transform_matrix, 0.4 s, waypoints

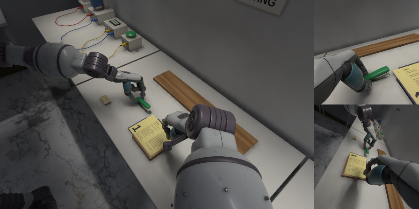R 618 -210 894, -1 -7 -100, 35 93 -7, 0, tips 44 96 117, 40 136 150, 8 50 80. L 670 117 809, 4 -35 -94, -100 -3 -3, 6, tips 23 -39 154, 24 -76 155, 9 -55 78. Base. Camera 366 -424 1453, 41 53 -75, 79 -61 0
right matrix: -0.935 0.354 -0.013 0.618 0.354 0.932 -0.070 -0.210 -0.013 -0.070 -0.997 0.894; gripper: 0.000; thumb: 0.044 0.096 0.117; index: 0.040 0.136 0.150; middle: 0.008 0.050 0.080
left matrix: 0.019 -0.999 0.043 0.670 -0.937 -0.033 -0.348 0.117 0.349 -0.034 -0.936 0.809; gripper: 0.006; thumb: 0.023 -0.039 0.154; index: 0.024 -0.076 0.155; middle: 0.009 -0.055 0.078
base: 0.000 0.000 0.000

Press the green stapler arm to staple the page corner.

right matrix: -0.872 0.490 0.002 0.587 0.490 0.871 0.003 -0.275 0.000 0.003 -1.000 0.896; middle: 0.008 0.049 0.081
left matrix: 0.021 -0.999 0.043 0.680 -0.938 -0.034 -0.346 0.123 0.347 -0.033 -0.937 0.810; gripper: 0.000; thumb: 0.024 -0.052 0.150; index: 0.026 -0.062 0.151
